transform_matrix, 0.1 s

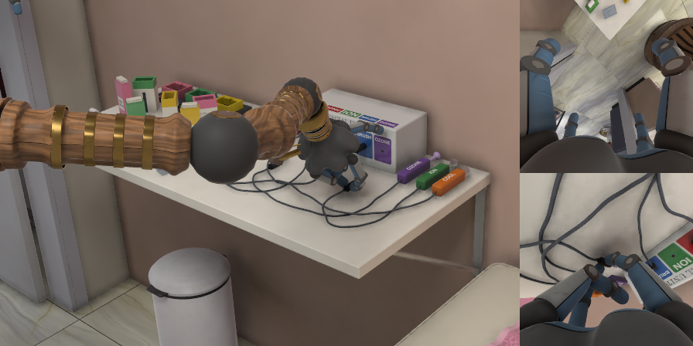R 905 -375 913, 50 3 -87, 87 -1 50, 84, tips 0 35 122, 10 -1 179, 0 139 161, -18 -1 180. L 663 542 1244, 0 0 -100, 0 -100 0, 195, tips 0 110 179, 110 0 179, 0 -110 179, -110 0 179. Base. Camera -385 -1433 1783, 62 64 -45, 69 -72 -7
right matrix: -0.007 0.866 0.499 0.905 1.000 -0.008 0.027 -0.375 0.027 0.499 -0.866 0.913; gripper: 0.084; thumb: 0.000 0.035 0.122; index: 0.010 -0.001 0.179; middle: 0.000 0.139 0.161; ring: -0.018 -0.001 0.180
left matrix: 1.000 0.000 -0.003 0.663 0.000 -1.000 0.000 0.542 -0.003 0.000 -1.000 1.244; gripper: 0.195; thumb: 0.000 0.110 0.179; index: 0.110 0.000 0.179; middle: 0.000 -0.110 0.179; ring: -0.110 0.000 0.179
base: 0.000 0.000 0.000

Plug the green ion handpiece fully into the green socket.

right matrix: -0.007 0.866 0.500 0.909 1.000 -0.008 0.027 -0.364 0.028 0.500 -0.866 0.945; gripper: 0.085; index: -0.005 -0.001 0.171; middle: 0.000 0.140 0.160; ring: -0.005 -0.001 0.173
left matrix: 1.000 0.000 -0.001 0.662 0.000 -1.000 0.000 0.542 -0.001 0.000 -1.000 1.245
